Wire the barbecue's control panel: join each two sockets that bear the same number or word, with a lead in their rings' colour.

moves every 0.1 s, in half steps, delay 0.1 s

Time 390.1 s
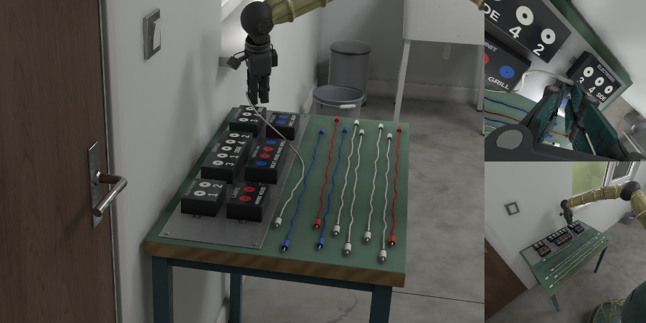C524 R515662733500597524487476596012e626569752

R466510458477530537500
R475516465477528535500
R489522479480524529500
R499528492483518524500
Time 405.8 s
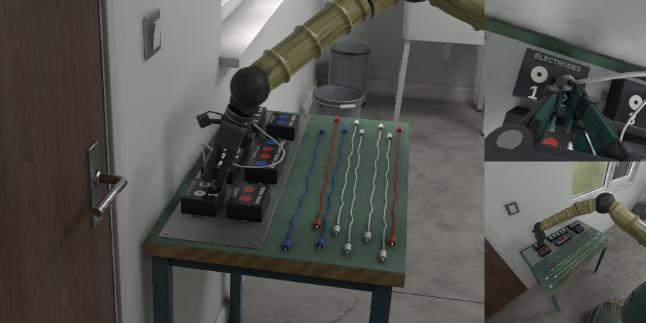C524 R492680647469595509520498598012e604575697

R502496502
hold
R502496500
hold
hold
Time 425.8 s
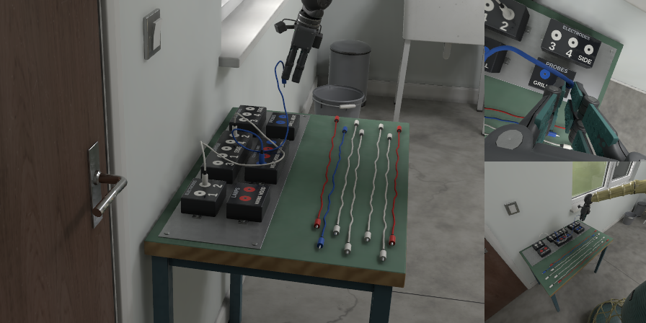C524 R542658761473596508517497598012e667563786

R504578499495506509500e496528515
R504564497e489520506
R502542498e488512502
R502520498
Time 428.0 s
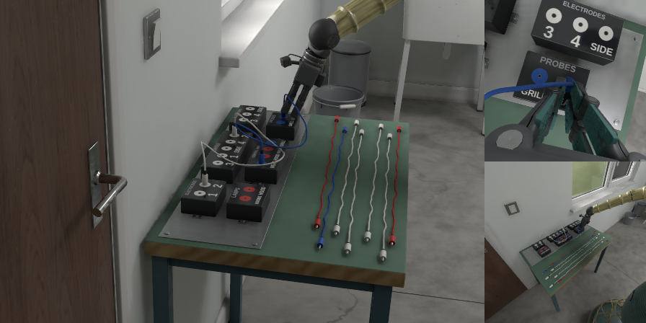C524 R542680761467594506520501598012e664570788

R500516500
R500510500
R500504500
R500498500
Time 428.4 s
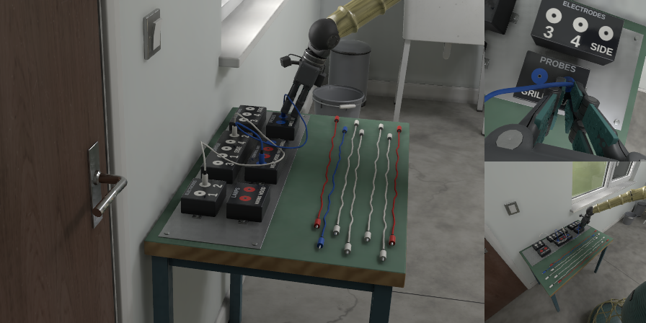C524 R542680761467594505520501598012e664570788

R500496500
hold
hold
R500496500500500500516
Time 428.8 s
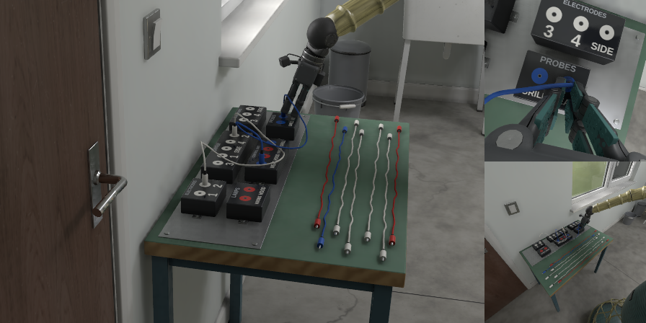C524 R542679761469595505520502598012e663570788

hold
hold
hold
hold
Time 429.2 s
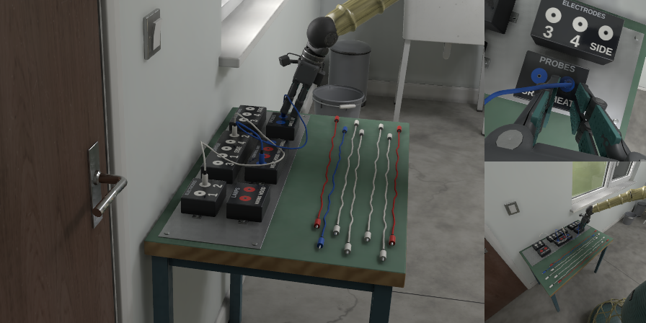C524 R542679761469595505520502598028e664570788

R500500498
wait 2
R506480497
R512460496
R518434496e533482508
R522416495502500498500e540478509
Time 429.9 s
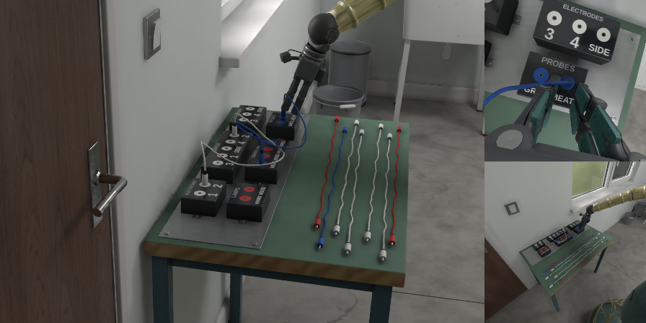C524 R544673761469595505520502598028e668567789

R522408495505494491500e532470498
R522412497510486485500e516464486
R522432501517478476500e497464474
R523454509524472468500e477466467
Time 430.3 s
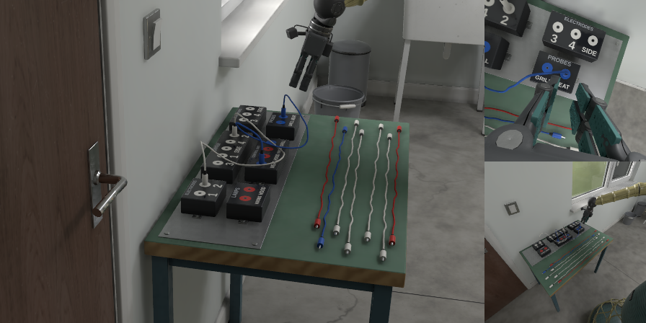C524 R549655761475597508513495599028e672560787

R524476517525470464500
R525488521527470462500
R527492523527468462500
R529492520527468464500
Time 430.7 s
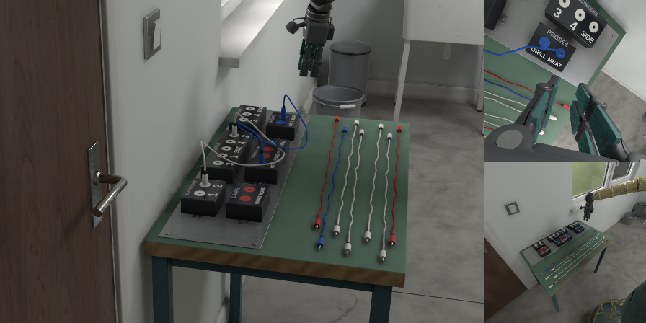C524 R554650765497597523486477596028e666554779

R531494520527468464500e469482464
R531494522527468462500
R529494522527468462500
R529494522527468462500
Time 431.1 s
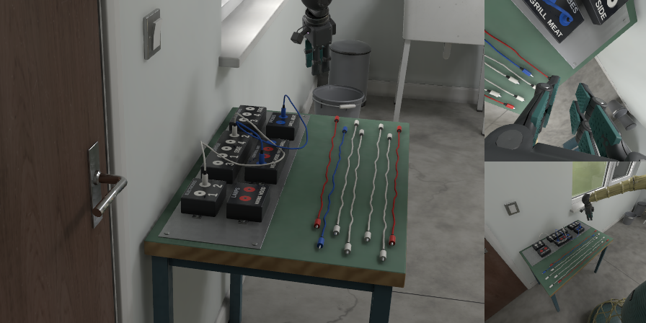C524 R561648770514589543456467584028e660550771

R531494520527468462500
R531496520527468464500e477484465
R531496518527466464500e479486466
R531498518527468462500e479484464
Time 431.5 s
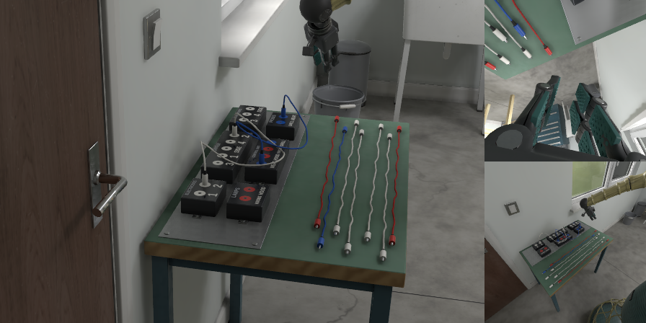C524 R567647774523573564429468563028e656546764

R530506516527468464500e477486463
R528518516527468464500e473492463
R526538515527468464500e463502465
R524556513527468464500e451514464
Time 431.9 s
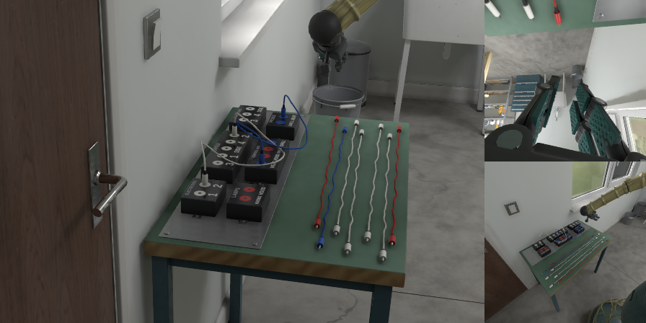C524 R574649779522552582409480537028e650544756

R517576508524472467500e439530464
R511592505521476473500e429544467
R504594499514484482500e432552475
R502586498507492491500e446554485
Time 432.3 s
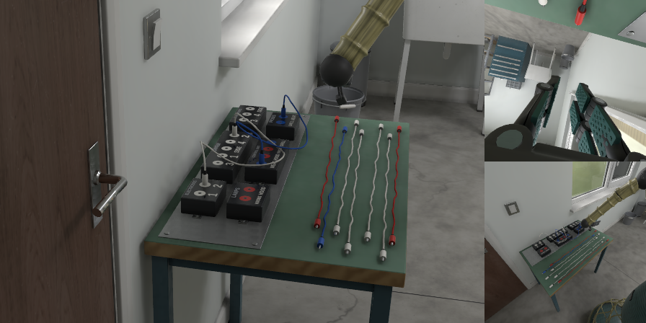C524 R577667780514533593401497516028e635553749

R500564498501496496500e463544495
R502542500e478530501
R500520498
R500506498
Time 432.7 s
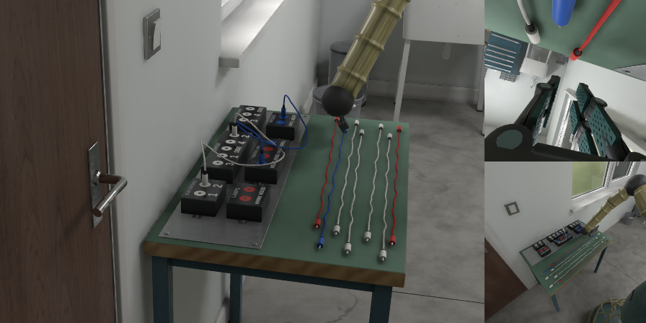C524 R577680780513530594401500514028e629560748

hold
hold
R502504498500502500492
R502512498500504500500
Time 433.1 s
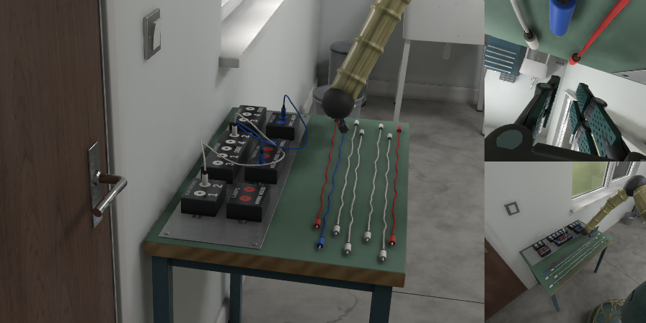C524 R577680780513531594401500514028e629560748

R500520498500506500500
R502526498500506500500
R502528498e486524502
R500528498e488524504
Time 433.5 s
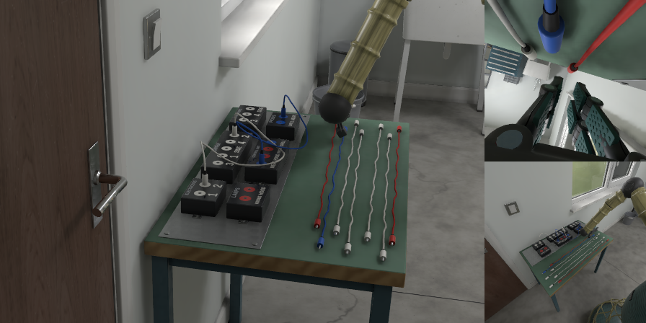C524 R577685780517531594402500518020e626565748

R500522500
R500514500
hold
hold
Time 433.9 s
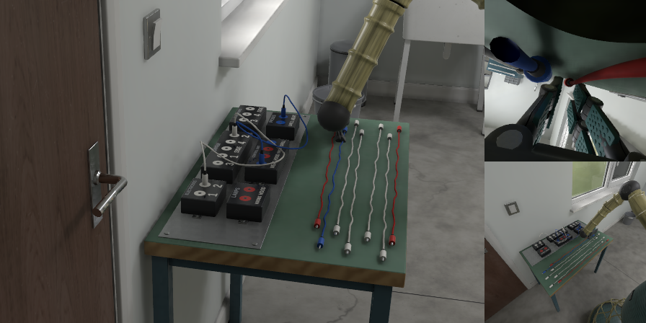C524 R577689780517531594402500518020e624568748

hold
R500500498500500500480
hold
hold
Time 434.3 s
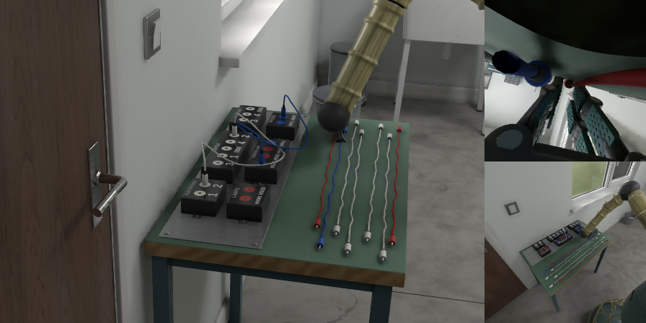C524 R577689780517531594402500518012e624568748

hold
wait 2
R502482500
R502462500e519472506
R499432496497504505500e536454509
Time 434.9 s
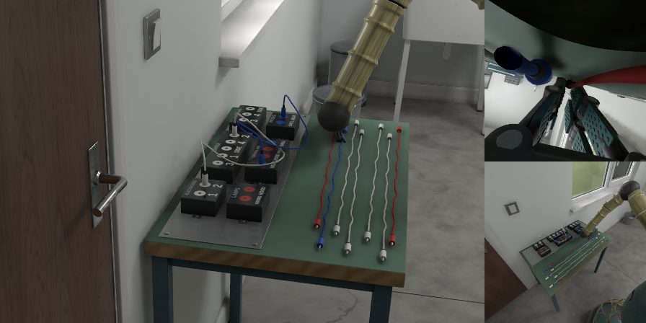C524 R577687780517531594402500517012e626565748

R495412493495508509500e548442510
R483400476490514517500e552440509
R468398456485522524500e549446507
R457406437480526529500e537458503
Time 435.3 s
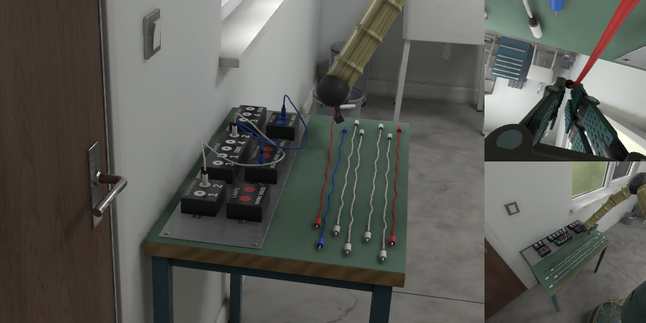C524 R575668776520538590404492525012e637552750

R450422426478528531500e524472499
R445440423476530533500e509486495
R445460421477532535500e499496494
R447476418477532535500e493502495
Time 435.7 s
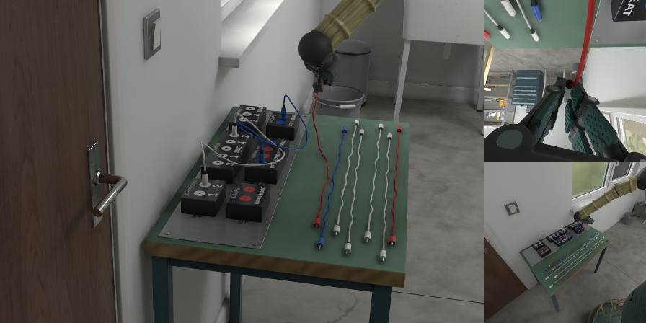C524 R564652760527559576416476548012e640548749

R447488418477530535500e489508495
R447494418477530535500e489510495
R449498418475530536500e492508497
R451498420475530536500e494506501
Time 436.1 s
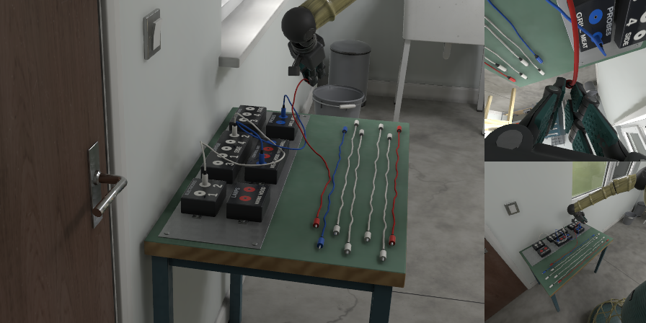C524 R552649742524577558437467570012e638550748

R451498420475530538500e496506503
R453500422475530538500e498504502
R455500421475530536500e499504504
R457500423475530536500e501504506
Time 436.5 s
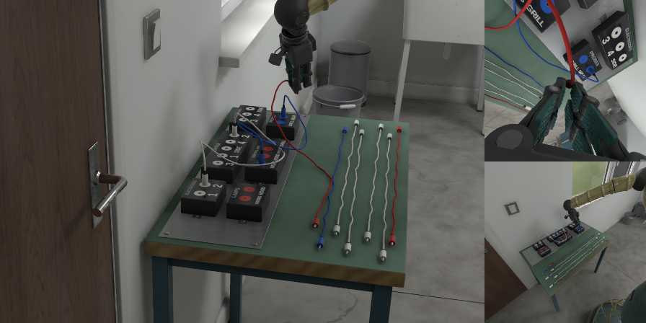C524 R542649725512591539465468588012e637550748

R460502427475530536500e503502506
R462504430475530536500e505500507
R465506434475530538500e507498509
R472518441475530538500e510500513
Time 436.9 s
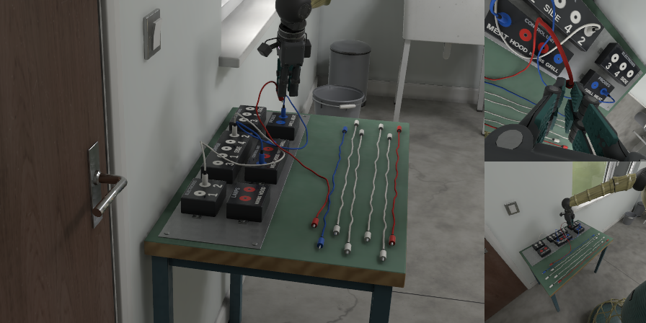C524 R533649710494598521493479598012e638550748

R479534452477530535500e510502515
R490556471480526531500
R498572488483520524500
R502578498488510514500
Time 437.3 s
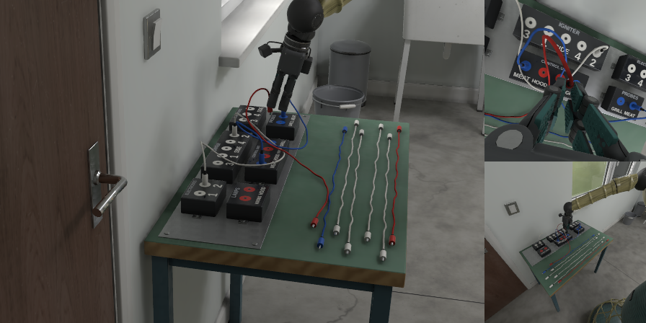C524 R529657701474596509517495598012e639550750

R502576500495504507500e480524505
R502562500
R502542500
R502518500
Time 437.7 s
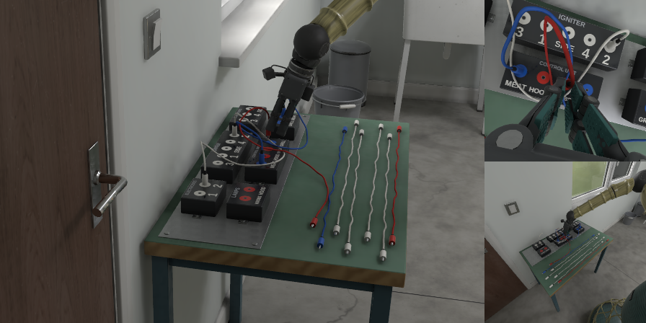C524 R529672701469595506520500598012e635554750

hold
hold
hold
hold
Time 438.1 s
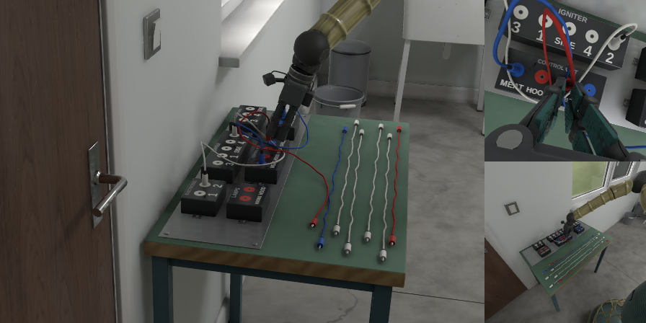C524 R530673701469595506520500598012e635555750

hold
R500502498
R500508498
R500514500
R502518500
R502520500
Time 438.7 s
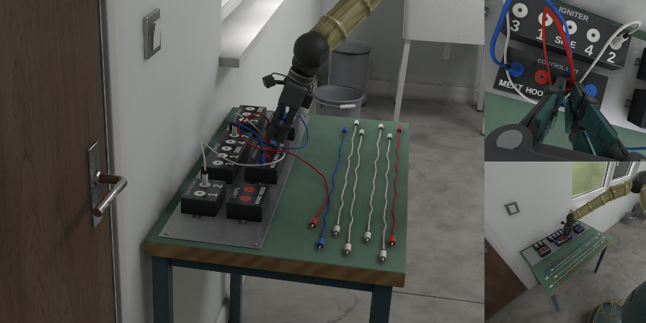C524 R530675701469595506520500598012e634555750

R500522500
R500522498e492514503
R500524498e490516503
R500526500e490514501
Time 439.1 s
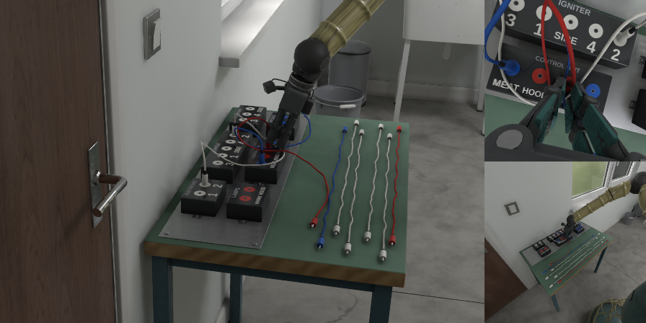C524 R530679701468595507520500598012e633556749

R500528500
hold
hold
R500522500
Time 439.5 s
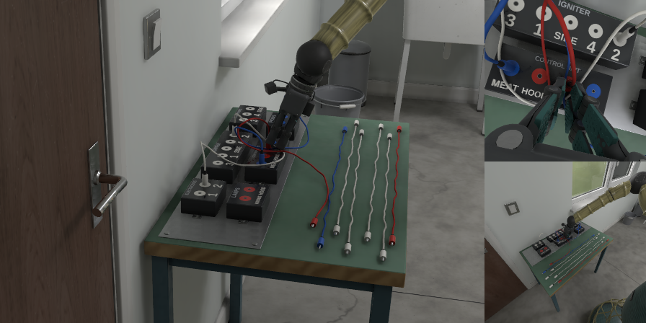C524 R530679701467594507520500598012e633556749

R500516500
R500510500
R500504498
R500502498
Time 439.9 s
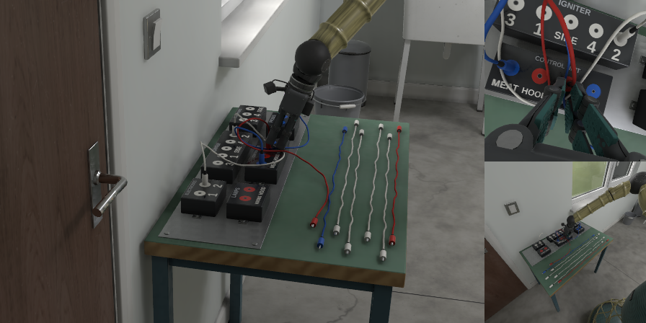C524 R530679701468595507520500598012e633556749

hold
hold
hold
R500502498
R500498498
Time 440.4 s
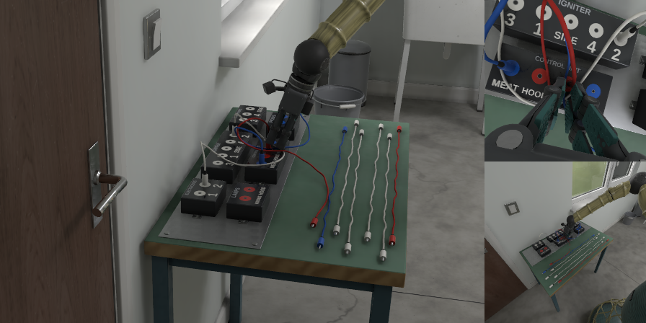C524 R530679701469595507520500598012e633556749

R500496498
R500492498
R502490498
R502488498
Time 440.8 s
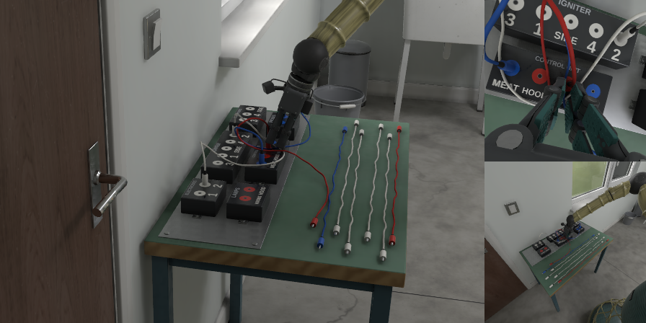C524 R530678701470595506520500598012e633556749

hold
hold
hold
R500502500
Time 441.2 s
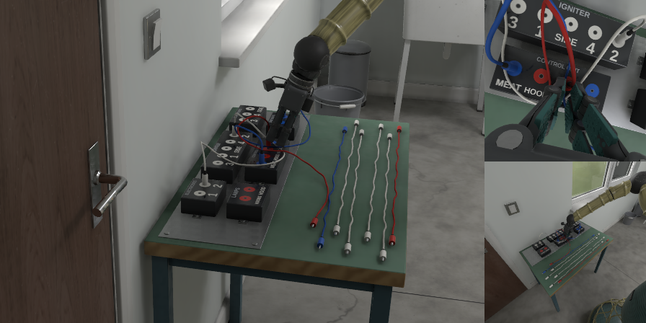C524 R530677701469595506520500598012e634556749

hold
hold
hold
R500500500498500500500
R500500502496500501500
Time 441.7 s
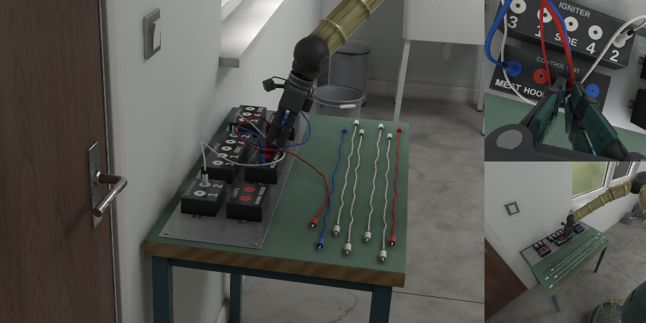C524 R530677701469595506520500598012e634556750

R500498502494500501500
hold
hold
R500498498500500502500
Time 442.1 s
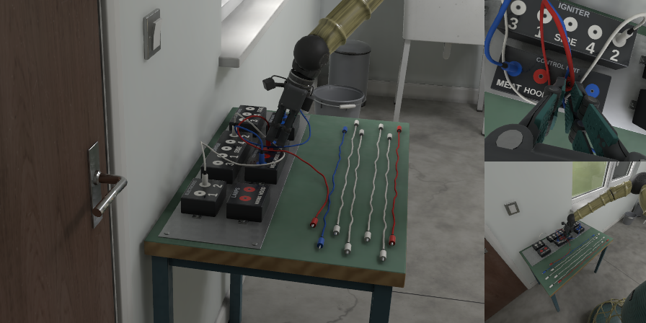C524 R530677702469595503520503598012e634557752

R499498496
R499498494
R498500488
R498500482
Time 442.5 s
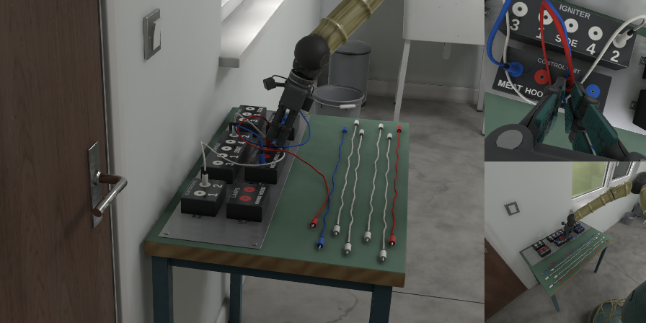C524 R530676701468595503520503598012e634556751

R498500482e493504493
R498500486
R499500494
R500498500
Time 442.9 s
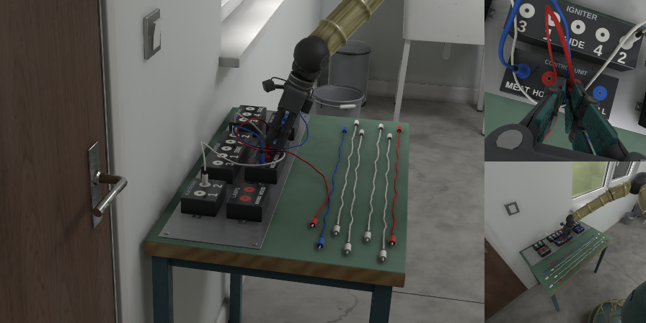C524 R529677698468595503520503598012e633557749

R501498508
R504498516
R504500518
R504500514
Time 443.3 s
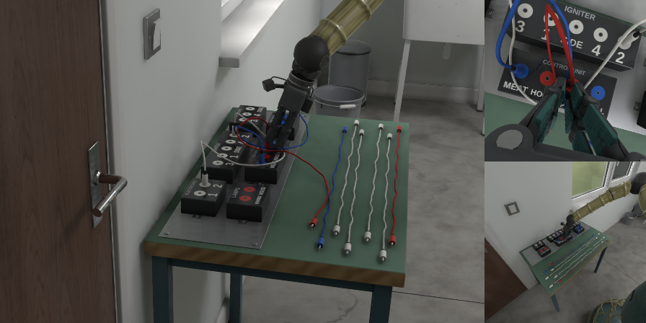C524 R529677700468595503520503598012e634557751

R503500508
hold
R500502500
R500506500
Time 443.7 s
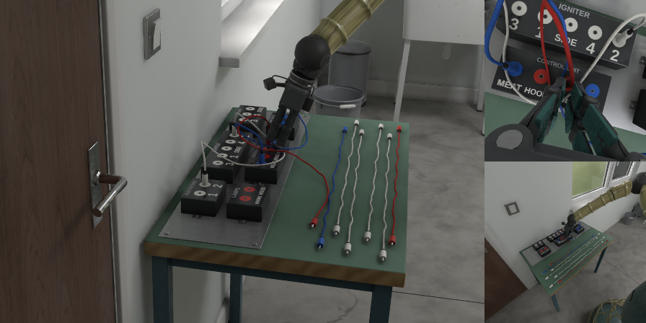C524 R530677701468595503520503598012e635557752

R500512498
R500516500
R500520500
R500524500
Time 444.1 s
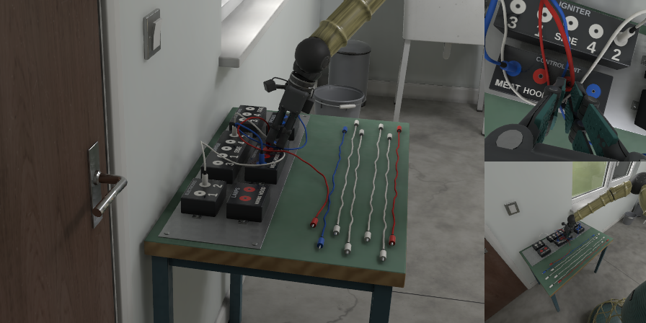C524 R530678701467594503520504598012e634557751

R500526500
R500522500e490516503
R500524500
R500522500
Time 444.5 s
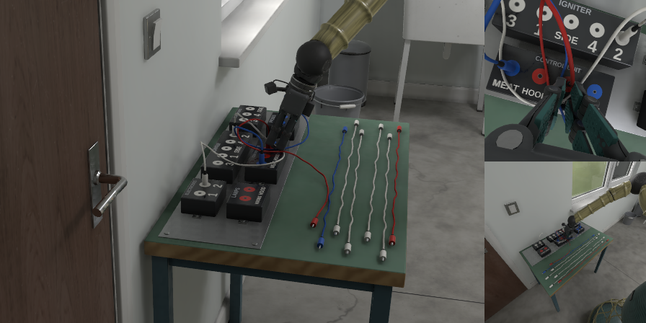C524 R530679701466594504520503598012e633557751

R500518500
R500512500
R500506500
R500500500
